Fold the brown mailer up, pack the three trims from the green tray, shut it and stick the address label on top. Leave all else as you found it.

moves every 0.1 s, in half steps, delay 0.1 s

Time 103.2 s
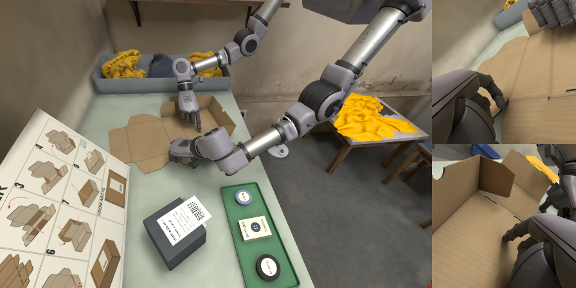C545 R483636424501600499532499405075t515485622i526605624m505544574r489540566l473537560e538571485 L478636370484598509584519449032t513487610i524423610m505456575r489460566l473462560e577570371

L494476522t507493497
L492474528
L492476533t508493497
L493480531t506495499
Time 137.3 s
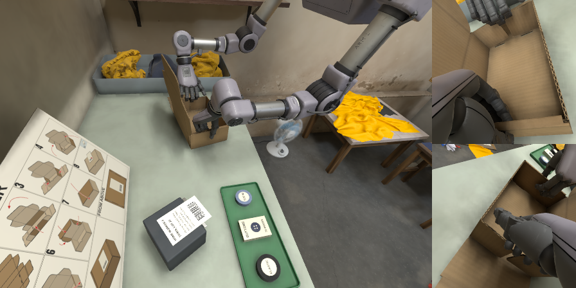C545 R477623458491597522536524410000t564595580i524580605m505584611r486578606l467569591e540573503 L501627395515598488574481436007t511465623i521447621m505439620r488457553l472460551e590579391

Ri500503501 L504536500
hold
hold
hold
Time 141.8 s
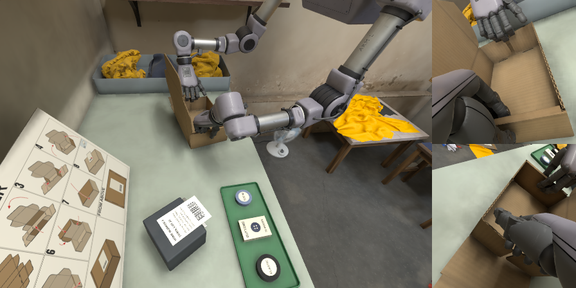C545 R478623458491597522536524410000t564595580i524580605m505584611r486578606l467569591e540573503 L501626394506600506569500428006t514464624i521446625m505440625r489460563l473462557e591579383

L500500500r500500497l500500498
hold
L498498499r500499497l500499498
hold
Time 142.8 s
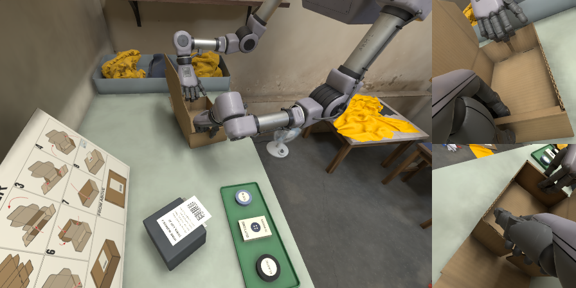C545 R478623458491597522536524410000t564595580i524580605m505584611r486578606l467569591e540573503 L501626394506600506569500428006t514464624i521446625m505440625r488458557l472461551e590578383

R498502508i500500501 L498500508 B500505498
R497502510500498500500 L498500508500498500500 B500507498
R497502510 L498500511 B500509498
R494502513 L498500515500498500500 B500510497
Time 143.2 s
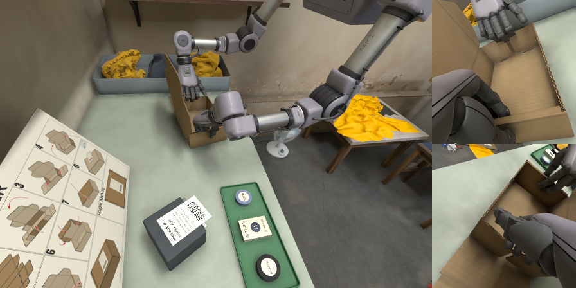C545 R478623459491597522536524410000t564595580i524580605m505584611r486578606l467569591e540573503 L501626394506600506569500428006t514464624i521446625m505440625r488457556l472460551e590579383

R493502515502498501500 L498500515 B501511496
R491502518i500502500 L496500518500496500500 B501513495
R489502519500498500500 L493500519t505480492 B500514495
R490502520500498500500 L495500520 B500515495
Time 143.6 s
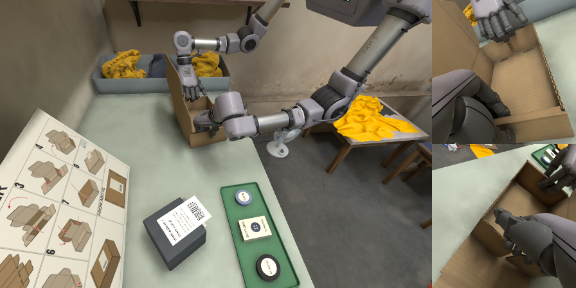C545 R478623459491597523536524410000t564595580i524580605m505584611r486578605l467569591e541572501 L501626394506600506570500428006t514464624i521446625m505440625r488457556l472460551e591579381

R490502520 L496500521500498500500 B500515495
R489502522502496501500 L495500523500496500500 B501516495
R489502522r500501501 L495500523 B501517495
R489502522 L493498524 B500517495
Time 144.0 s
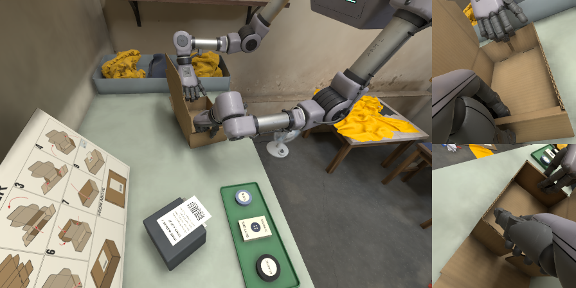C545 R478623459491597522536524410000t564595580i524581605m505584611r486578605l467569591e542571498 L501626394506600506570500428006t514464624i521446625m505440625r488457556l472460551e591579379

R490502520500498500500 L494500522500496500500 B500516494
R491502523 L496500521 B500515494
R490502520i500500501 L495500520 B500514495
R491502518502498501500 L496500518500498500500 B500513496
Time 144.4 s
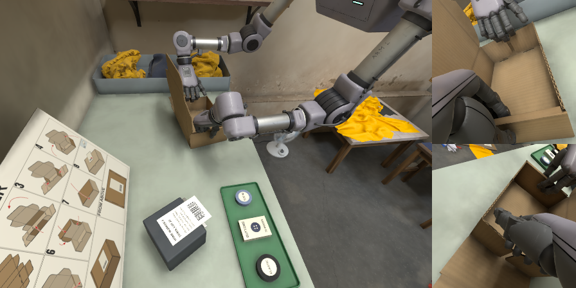C545 R478623459491597522536524410000t564595580i524581605m505584611r486578606l467569591e543570495 L501626394506600506570500428006t514464624i521446625m505440625r488457556l472460551e592579376

R491502518 L497500517 B501512496
R492502516502498501500 L497500517500498500500 B501511496
R494502513 L496500514 B500510497
R495502511501498498500i500501500 L498500511500498500500 B500508498
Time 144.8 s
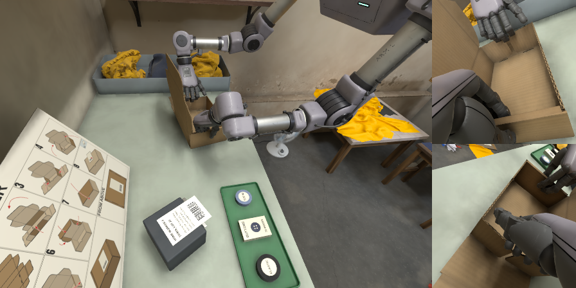C545 R478623459491597522536524410000t564595580i524580605m505584611r486578606l467569591e544568493 L501626394506600506569500428006t514464624i521446625m505440625r488457556l472460551e592578374

R498502508 L499500509 B500506498
R497502505 L499500506500498500500 B500504498
hold
hold
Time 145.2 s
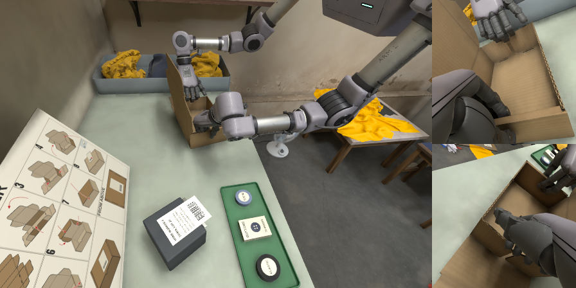C545 R478623458492597522536524410000t564595580i524580605m505584611r486578606l467569591e544568491 L501626394506600506569500428006t514464624i521446625m505440625r488457556l472460551e592578373

hold
R510500483500502500500 L506500483500502500500
R523502467500506500500 L510500464500506500500
R533502450500508500500i500501500 L514500446500506500500
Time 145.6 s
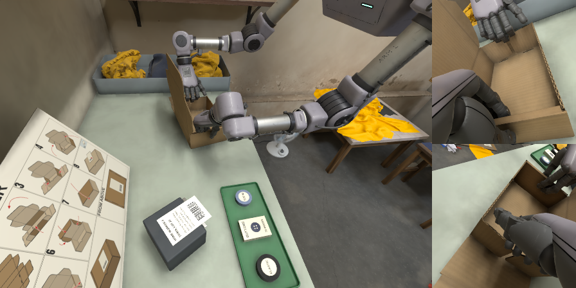C545 R478623458492597522536524410000t564595580i524580605m505584611r486579606l467569591e545568490 L501626393506600506569500427006t514464624i521446625m505440625r488457556l472460551e592578372

R536502445500508500500 L516500439500506500500
R536504445500508500500 L517500438500508500500
R536502445500508500500 L515500437500508500500
R538502441500508500500 L516500435500508500500
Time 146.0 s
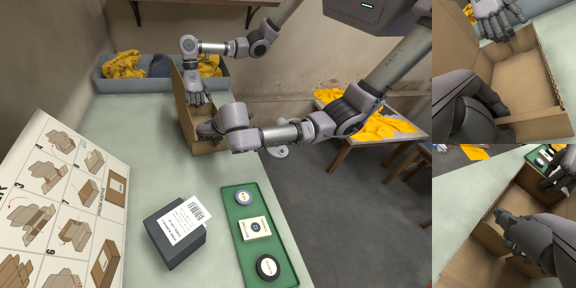C545 R486623446493597522530524408000t564595580i524580605m505584611r486578606l467569591e551573485 L505626381506600506565500424006t514464624i521446625m505440625r488457556l472460551e594579363

R538502441501508498500 L518500436498508499500
R537502443501510498500 L517500438498508499500
R534502444500510500500 L514500438500508500500
R536502445500508500500 L517500438500508500500
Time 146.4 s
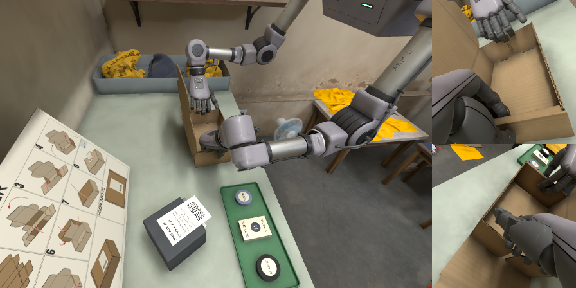C545 R493623434495597523524524406000t564595580i524581605m505584611r486578606l467569591e558576477 L508626368507600505559500420006t514464624i521446625m505440625r488457556l472460551e595578352

R536502445500508500500i500500501r500500499 L518502440501508498500
R530502455502506501500 L513500452500506500500t506480492i499509496m500511495
R520502468502504501500 L509500466500504500500
R512502484 L504500482
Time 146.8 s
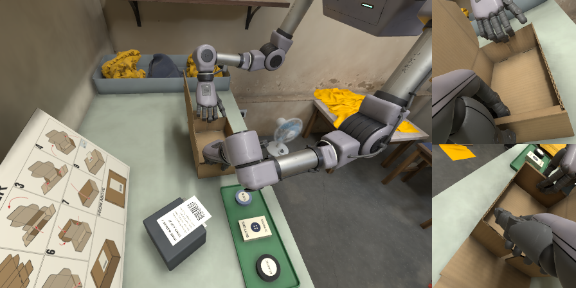C545 R501623423496597523518524405000t564595580i524580605m505584611r486578605l467569591e565579469 L511626355507600505554500416006t515464624i521446625m505440625r488457556l472460551e596576343

Rr500500501
hold
R499502502i500502501
Lt504484494i499507497m500509496
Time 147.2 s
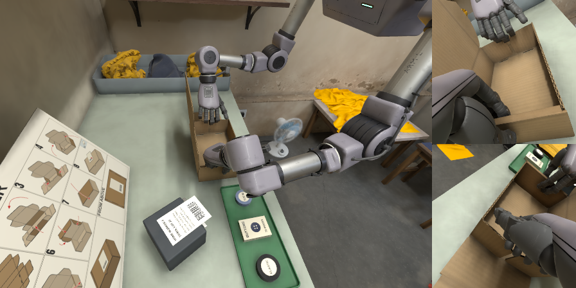C545 R502623420496597523517524404000t564595580i524580605m505584611r486578606l467569591e566579467 L512626353507600505553500415006t515464624i521446625m505440625r488457556l472460551e596576341

Lt501495499i500502499m500503499
Lt500501500i500499500m500499500
hold
Li500499500m500499500
Lt501500500i500499500m500499500
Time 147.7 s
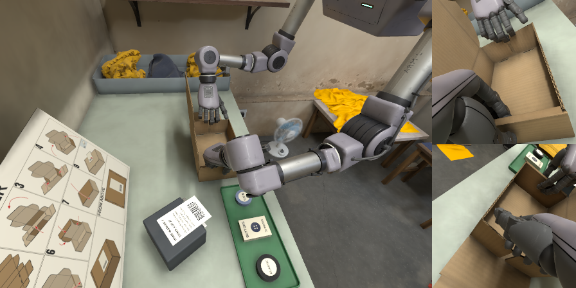C545 R502623420496597523517524404000t564595580i524580605m505584611r486578606l467569591e566579467 L512626353507600505554500416010t514467624i521445625m505438625r488457556l472460551e596576341

Lt501502500i500497500m500497500
Ri500501500 Lt501506500i501492500m500493500r500501503l500501502
L502500501t501510500i501487500m500491500r500502506l501502505
Lt500511500i501486500m500490500r500503507l501503506
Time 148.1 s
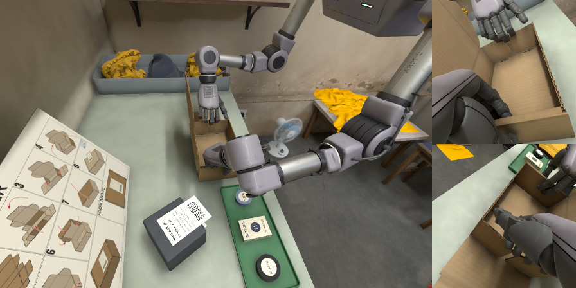C545 R502623420496597523517524404000t564595580i524581605m505584611r486578606l467569591e566579467 L512626353507600505554500416020t515471624i522439625m505433625r488458558l472460552e596576341

Lt500511500i501487500m500489500r500501506l500502505
Lt499511500i501488500m500489500r500500504l500500504
Li501491500m500492500
Lt500505500m500497500
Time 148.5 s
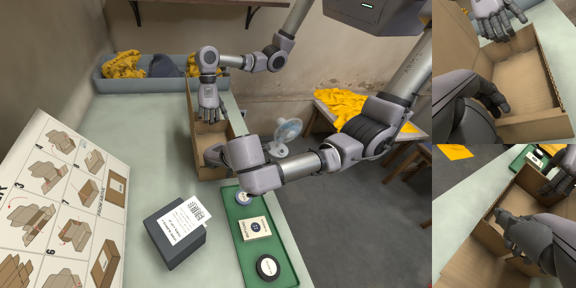C545 R502623420496597523517524404000t564595580i524581605m505584611r486578606l467569591e566579467 L512626353507600505554500416049t515485624i523422625m505420625r489460565l473462558e596576341

Lr500500501l500500501
Lm500501500
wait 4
L500498500
Ri500500501
L500496500
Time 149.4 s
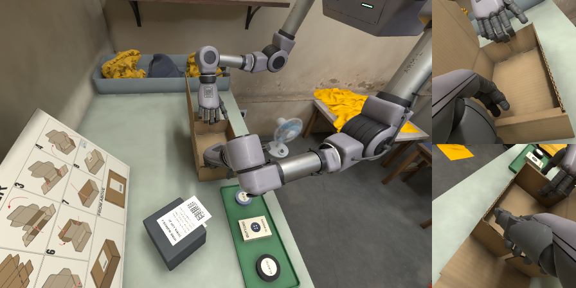C545 R502623420496597523517524404000t564595580i524581605m505584611r486578606l467569591e566579467 L512626353507600505554500416054t515488624i524419625m505419625r489460566l473462560e596576341

L502480501500502504500
L502462501499502509500
L501446505500504512500
L500440516499508513500
